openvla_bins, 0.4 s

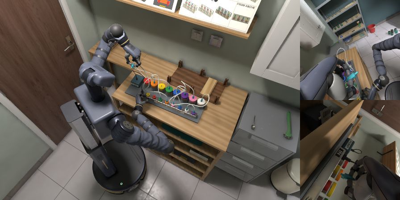R -25 -33 1554, 73 -46 51, -68 -58 45, 0, tips 17 35 105, 19 57 108, 7 44 65, -10 41 58, -22 41 53. L -98 -203 1182, -3 69 73, -93 -29 24, 2, tips 19 -34 107, 20 -57 107, 7 -45 63, -10 -44 56, -22 -42 51. Base. Camera 2204, -3 -58 -81

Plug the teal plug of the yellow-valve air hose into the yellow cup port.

163 104 134 131 156 171 0 128 128 128 128 128 128 128 129 126 127 129 127 128 129 127 147 129 154 154 134 119 0 128 128 128 128 128 128 128 128 128 128 128 128 128 128 128 128 128 128
